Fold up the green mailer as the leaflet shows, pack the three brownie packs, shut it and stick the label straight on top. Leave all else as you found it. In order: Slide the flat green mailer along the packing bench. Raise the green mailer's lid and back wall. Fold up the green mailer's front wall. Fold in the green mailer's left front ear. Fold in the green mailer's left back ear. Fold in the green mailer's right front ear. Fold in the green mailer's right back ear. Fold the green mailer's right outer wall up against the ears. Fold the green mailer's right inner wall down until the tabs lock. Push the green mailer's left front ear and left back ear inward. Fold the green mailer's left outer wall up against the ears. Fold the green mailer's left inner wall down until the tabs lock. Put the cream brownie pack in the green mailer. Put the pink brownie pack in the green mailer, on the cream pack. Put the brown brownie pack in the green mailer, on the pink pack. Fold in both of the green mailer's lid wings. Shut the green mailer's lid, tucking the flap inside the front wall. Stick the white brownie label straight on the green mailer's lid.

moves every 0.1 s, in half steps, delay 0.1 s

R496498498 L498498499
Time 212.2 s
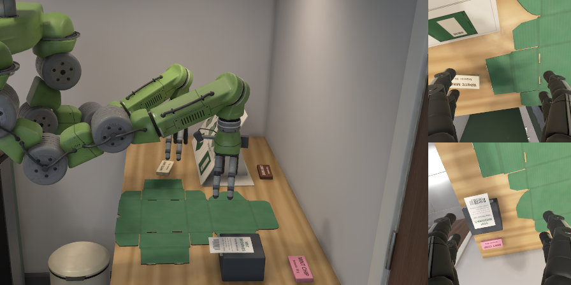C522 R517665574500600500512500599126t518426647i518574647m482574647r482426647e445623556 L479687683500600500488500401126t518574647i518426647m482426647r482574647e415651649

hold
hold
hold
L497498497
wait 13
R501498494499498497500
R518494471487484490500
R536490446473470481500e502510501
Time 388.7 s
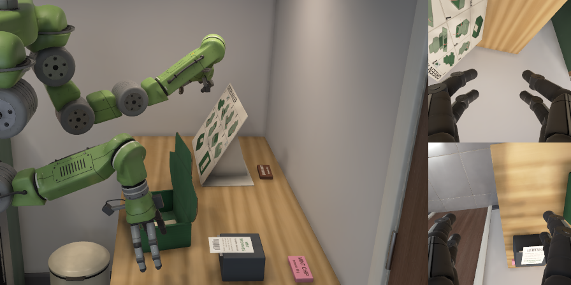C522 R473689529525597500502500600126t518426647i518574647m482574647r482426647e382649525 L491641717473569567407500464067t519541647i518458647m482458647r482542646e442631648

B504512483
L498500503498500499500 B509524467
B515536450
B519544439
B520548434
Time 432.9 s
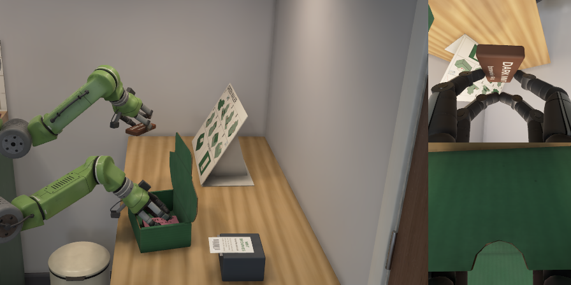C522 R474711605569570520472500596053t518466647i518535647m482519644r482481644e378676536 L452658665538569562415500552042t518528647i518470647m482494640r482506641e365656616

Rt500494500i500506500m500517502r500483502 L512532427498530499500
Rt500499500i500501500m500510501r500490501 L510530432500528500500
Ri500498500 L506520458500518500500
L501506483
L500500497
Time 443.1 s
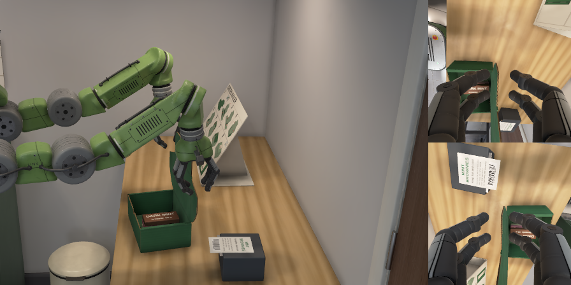C522 R498666571511598514404514475030t519477647i518523646m482522646r482478646e425636539 L476666647516598493594488533029t518523647i518477646m482477647r482523647e398635630

hold
L497498497500500500500
hold
R497510503t500505500i500496500m500496500r500504500 L499510494t500495500i500505500m500505500r500495500
R494530513 L500530484
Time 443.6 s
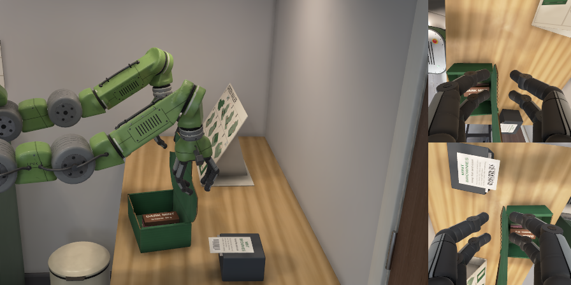C522 R498666571511598514404514475030t519477647i518523646m482522646r482478646e425636539 L475666647516598494594487532029t518523647i518477646m482477647r482523647e398635630

R490544521t500505500i500496500m500496500r500504500 L502544476501502498500t500495500i500505500m500505500r500495500
R489546522t500505500i500496500m500496500r500504500 L503546474t500495500i500505500m500505500r500495500
R492532519t500505500i500496500m500496500r500504500 L502534478t500495500i500505500m500505500r500495500
R495516509t500505500i500496500m500496500r500504500 L500516487t500495500i500505500m500505500r500495500
Rt500505500i500496500m500496500r500504500 L498502496500500500500t500495500i500505500m500505500r500495500
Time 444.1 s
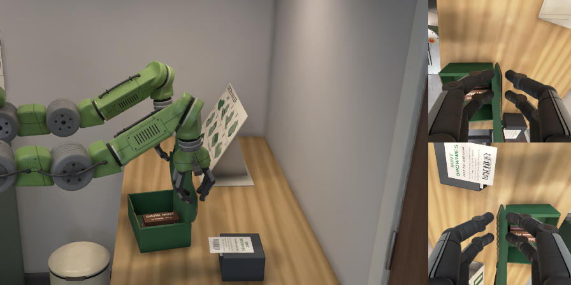C522 R497676576510599514404513475016t519485647i518517646m482517646r482483646e423641541 L477676642516598494594486531013t518514647i518485647m482484647r482516647e397642627

Rt500505500i500496500m500496500r500504500 Lt500495500i500505500m500505500r500495500
Rt500505500i500496500m500496500r500504500 Lt500495500i500505500m500505500r500495500
Rt500505500i500496500m500496500r500504500 Lt500495500i500505500m500505500r500494500
R491498498503514500500t500505500i500496500m500496500r500504500 L494498495498486499500t500499500i500505500m500506500r500494500
R480498496507540501500t500500499i500495500m500496500r500504500 L484498492494460498500t500497498i500505498m500504498r500496498
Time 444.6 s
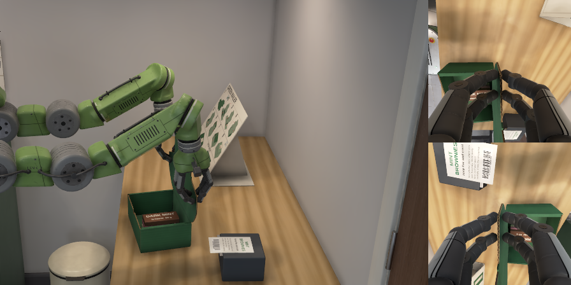C522 R497676576511598514404514475004t519492647i518512646m482511646r482489646e423641541 L477677642516598494594486531001t518508647i518491647m482491647r482509647e397643627

R471500497509558502500t500499499i500499500m500501500r500505500 L476498485493442496500t500492496i500510495m500511495r500491495
R470500498509562502500t500503499i500499500m500499500r500501500 L473500483493436496500t500487493i500514492m500516491r500486492e472518487
R470500501509562502500t500509497i500494497m500493497r500505497 L477498481490434497500t500487494m500518491r500486493
R472502505510562503500t500514495i500488494m500485494r500511494 L481500479490434497500
R474502509510564503500t500514493i500485492m500481491r500514492 L482500477490436497500
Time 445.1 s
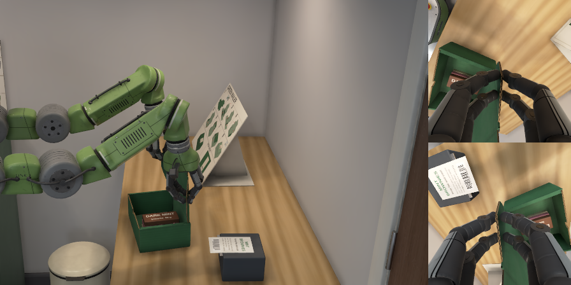C522 R491676576517598514403513523000t519492647i518508646m482511647r482494646e415646539 L472677639521598497569487572000t518508647i518494646m482492647r482506646e389646624

R475502511510564503500i500485493m500483492r500513493 L484500476490436497500
R476500514510564503500 L488498474490436497500
R477500515509564502500t499512494 L489500473491436495500
R479500516510562501500 L492500472490436494500
R482502519512562502500 L496500473490436494500
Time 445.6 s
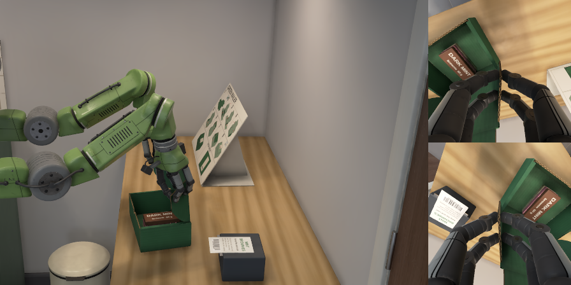C522 R485677579522597511432507573000t519494646i518507646m482509646r482495645e409648540 L468677634524597503516493598000t518507646i518493646m482492647r482506646e383646619

R480502517513560500500e484508507 L495502472491438492500
R476508514512552495500e475524502 L488506474492446488500e492502491
R468518504514536480500 L476516475496464476500
R457530495517516464500 L460528479506484461500
R448542488517502452500 L449540480515496448500
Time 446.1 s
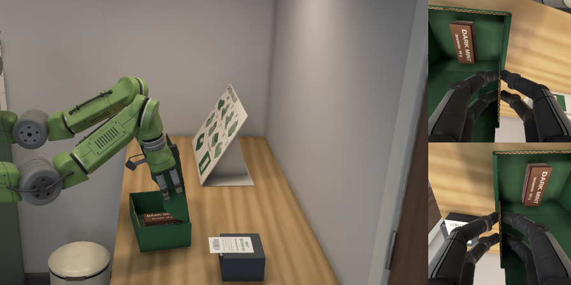C522 R481678582529595509472500596000t518494646i518507646m482508646r482494645e400654540 L467679628529595509469501595000t518507646i518493646m482493647r482507646e375649615

R449552486518498442500 L449550483520502441500
R456560487519498437500 L455556486520502439500
R465566486517500436500 L463560488521500437500
R475552489513498451500i500484492m500486493r500512495 L474548491518502450500
R487530494506498474500 L487524494509504474500
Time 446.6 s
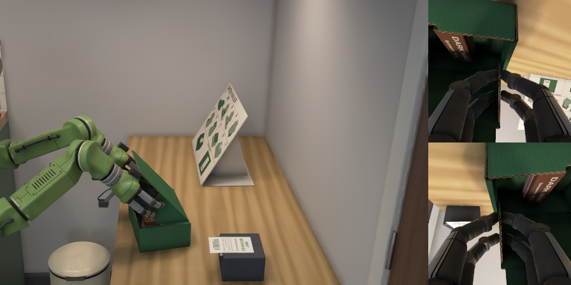C522 R470690579574564522475496597000t518494646i518508646m482508646r482495644e367678522 L456691625573564524465505594000t518507646i518493646m482493646r482507646e336669613

hold
Rm500485493r500513494
R500506500
R500500500500500500500
hold
hold
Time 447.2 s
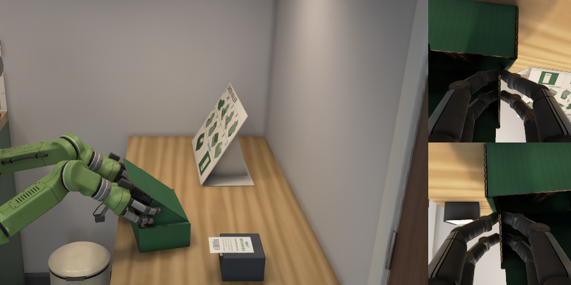C522 R468693579581554524474495597000t518494646i518508646m482508646r482494645e361680516 L455694624580555525467505594000t518507646i518493646m482493646r482507646e328671614

hold
R498500499500500500500
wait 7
Rt500510496i500487494m500488494r500510496 Lt500491496i500511495m500513493r500489495
Rt500504499i500495498m500495498r500504499 Lt500497498i500504498m500505497r500495498
Rt500499500i500501500m500501500r500499500 Lt500501500i500499500m500499500r500501500
Rm500501500 Lt500501500i500499500m500499500r500501500
Rt500499500i500502500m500501500r500498500 Lt500501500i500498500m500498500r500501500
Rt500498500i500502500m500502500r500498500 Lt500502500i500498500m500498500r500502500
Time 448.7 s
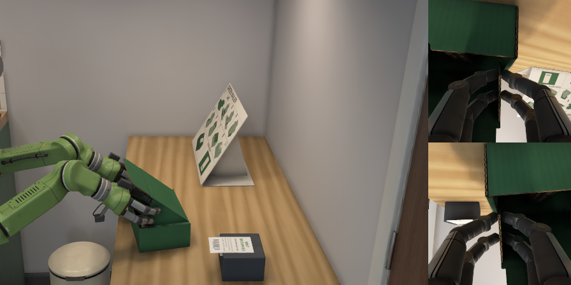C522 R468693579581554524474495597001t518492647i518509646m482510646r482493645e361680516 L454694624580555525468505594001t518509647i518491646m482491647r482509647e328671614

R500498500t500494499i500505500m500505500r500495500 Lt500505500i500495500m500495500r500505500
Rt500488499i500511500m500510500r500488501 Lt500511499i500490500m500490500r500511499
Rt500487499i500512500m500511500r500486501 Lt500513500i500488500m500488500r500513499
Rt500492500r500490501 Lt500508500r500510500
Lr500504500
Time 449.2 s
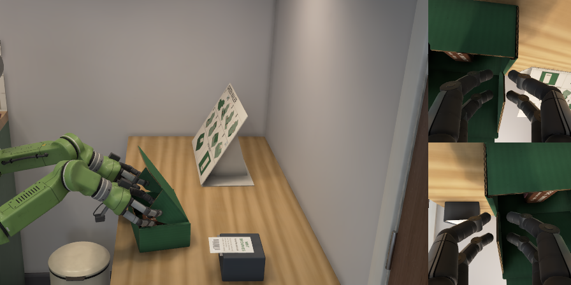C522 R468693579580554524474495597023t518480646i518519646m482519646r482482646e361680516 L455694624580555525468505594022t518520646i518482646m482482646r482519646e328671614

hold
Lm500499500
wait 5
R496498499 L497498497
R484490494497498500500 L484486494502500501500
R468478489496498502500 L466472490
R453468484495496503500 L451462487502504504500e464490509
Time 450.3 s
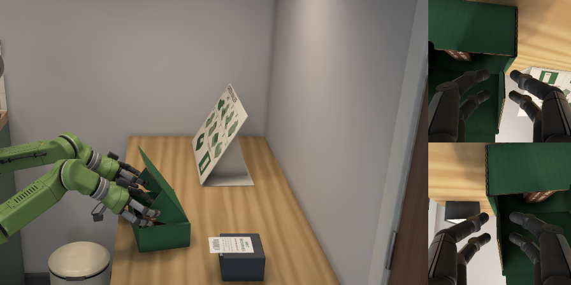C522 R467692578580555524474496596030t518477646i518523646m482523647r482477646e360680516 L453692623580555525468504594029t518523646i518477646m482477647r482523646e327670614

R444462479493494505500 L442458485505506507500e464496509
R441460474486490507500 L437460489508510515500e468500507
R442462470481486510500 L435464493512514520500e475500505
R463476479485488508500 L457476495508512515500e486500501
R486492491
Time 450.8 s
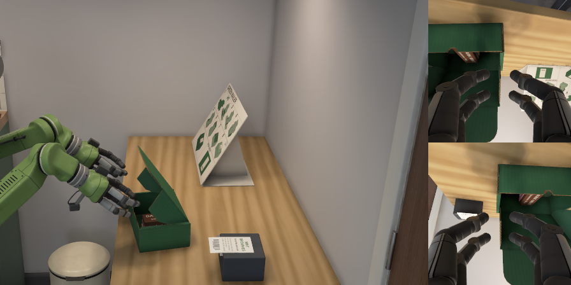C522 R452682572575562524465505594030t518477646i518523646m482523646r482477646e354677511 L437682621576562522476495597029t518523646i518477646m482477647r482523646e318669616

L498500499500500503500
R501500498
L500500500
R500498500497500500500t500497500i500503500m500503500r500497500 L499500504502496501500t500503500i500497500m500497500r500502500
R505486507493488505500t500492500i500508500m500509500r500491500 L498510540501470508500t500508500i500492500m500492500r500508500e539516496
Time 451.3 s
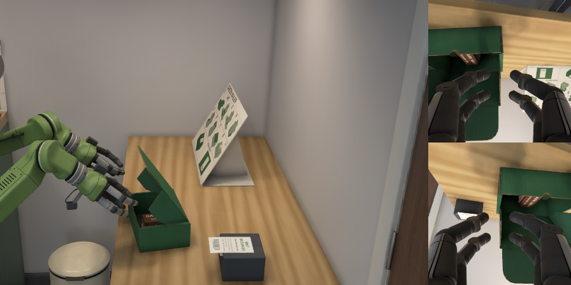C522 R452682571574563524464506593030t518477646i518523646m482523647r482477646e354677510 L436682621574563522476494597030t518523646i518477646m482477647r482523646e318669616

R510470513487476510500t500487500i500513500m500514500r500486500 L500520578500436518500t500513500i500487500m500487500r500513500e580524489
R516460518483470514500t500484500i500517500m500516500r500483500 L507524597499418523500t500512500i500488500m500488500r500512500
R519460521480470515500t500483500i500518500m500517500r500482500 L516522597498414524500
R519460521481468513500t500483500i500518500m500518500r500482500 L524522590494412526500m500496500
R517454520480468512500t500486500i500515500m500515500r500485500 L532516584491412524500
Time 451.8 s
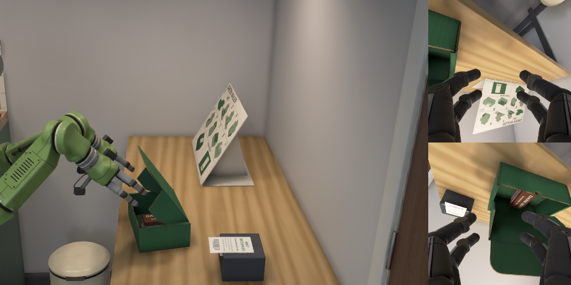C522 R455674576561573530444514582073t518455647i518544647m482544647r482456647e363673518 L437688642538574556427487567058t518538647i518463646m482463647r482537646e339672613

R516452518479468509500 L539514575488412521500
R516454521480470509500 L543514567485414518500
R518456523480470509500 L544510560483418514500
R518456523479470506500 L543508552481422510500
R516460521481472505500 L541506542481424507500
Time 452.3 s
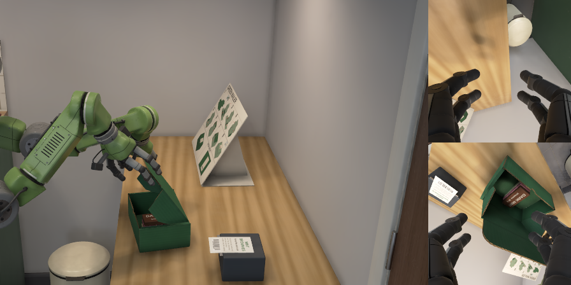C522 R459663581546584530422521558096t518444647i518556647m482556647r482444647e380662529 L447693660479583551403475500059t518538647i518462646m482462647r482537646e381658617

R516464521482474503500 L537506534479428503500
R516466521482474503500 L536506525479428500500e600414568
R518468525480472502500 L534504518477424496500e586430575
R521470528480470499500 L531502513478420492500
R524470531478470498500 L527500505478416489500
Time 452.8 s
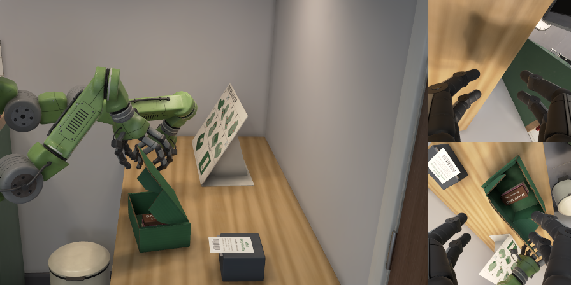C522 R465655588536590525409528532096t518444647i518556647m482556647r482444647e392649538 L457695667454588510425467443059t518538647i518462646m482462647r482537646e411633634

R523474532478470498500 L519498495479416485500
R523480535478468495500 L510496485481414482500
R524486533480470493500e527466536 L501494477483416480500e440566522
R523492532482472493500e527478536 L490494468485424480500e419586500
R521498531485476493500 L480494462490432481500
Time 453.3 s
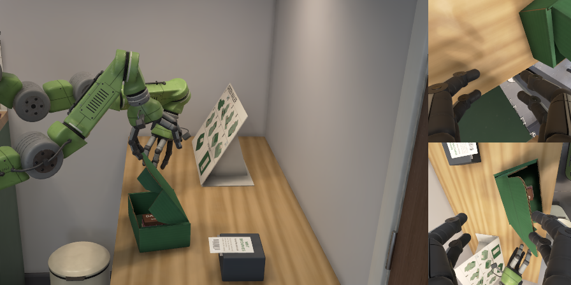C522 R472650597533593516406533499096t518444647i518556647m482556647r482444647e401638548 L461694664476591466478461411060t518538647i518462646m482462647r482538646e410626648

R522504529485478493500 L475492455491434482500
R522510529486478491500 L467492452493436484500
R521510531486478491500 L464490452494440482500
R513506522492484494500 L474492465495460488500
R504502508498494496500 L489496483
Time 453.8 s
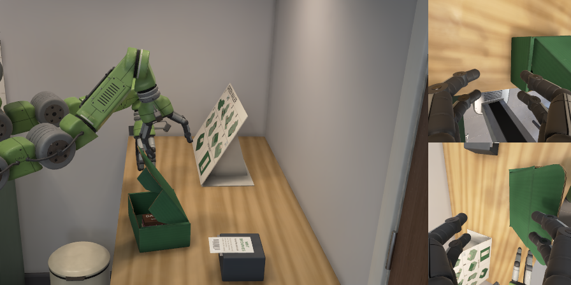C522 R478651606535593510410536475096t518444647i518556647m482556647r482444647e407636556 L455691653514590458522456413059t518538647i518462646m482462647r482538646e384640638

R501502498 L498500493497496500500
hold
L498500496500500500500
L497498497
hold
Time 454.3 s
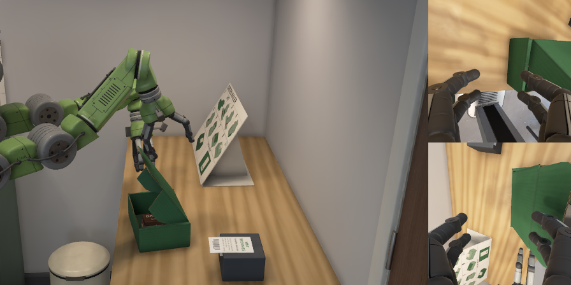C522 R479652606536593510411537474096t518444647i518556647m482556647r482444647e407636557 L455691652516589457525455415059t518538647i518462646m482462647r482538646e380642636

hold
L498498496
R498498496 L498498496
hold
hold
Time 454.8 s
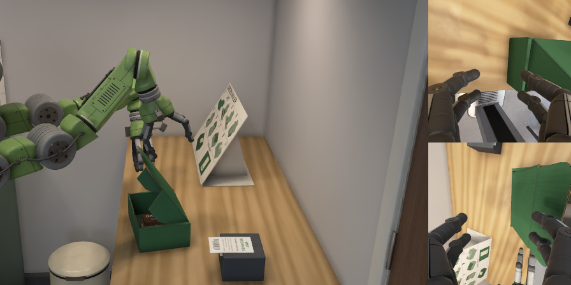C522 R478652606536593510411537474096t518444647i518556647m482556647r482444647e407636557 L455691652516589457525455414059t518538647i518462646m482462647r482538646e380642636

hold
R482514493499500504500 L541488495
R468532491498500509500 L587482489
R461542488498500509500e491508495 L609480469e588478513
R456544487498500509500 L607488446
R453548484497500510500 L597498427
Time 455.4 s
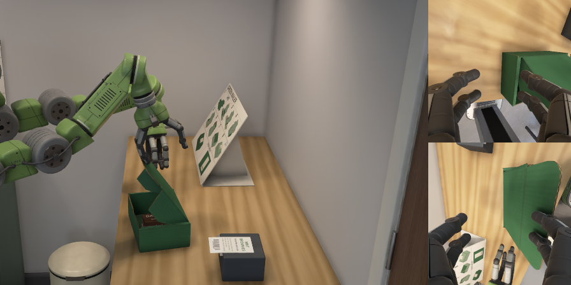C522 R473657605532594509409533474096t518444647i518556647m482556647r482444647e404639555 L469689650515589457525454415059t518538647i518462646m482462647r482538646e392638639

R453548484495500512500 L585510417503500497500
R458552485496500515500 L573528410
R462558486496500515500m500501500 L563542409
R466564487496500517500 L542560418
R469568490496500517500m500502500 L521568429
